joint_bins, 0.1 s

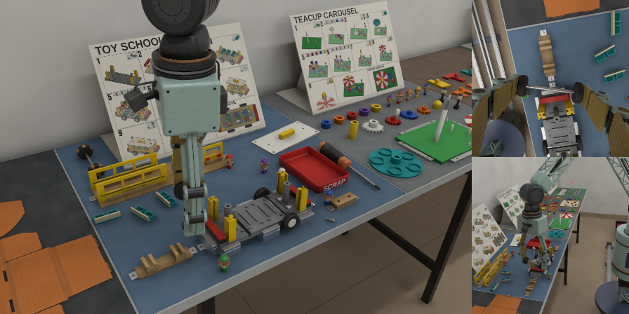R joints 43 37 95 1 47 -27, 634 -547 123, 2 0 -100, -27 -96 0, 110. Torso joints 22. Base. Camera 860 -19 579, -44 -72 -54, -86 51 2

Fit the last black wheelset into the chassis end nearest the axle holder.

133 124 136 129 124 108 146 128 128 128 128
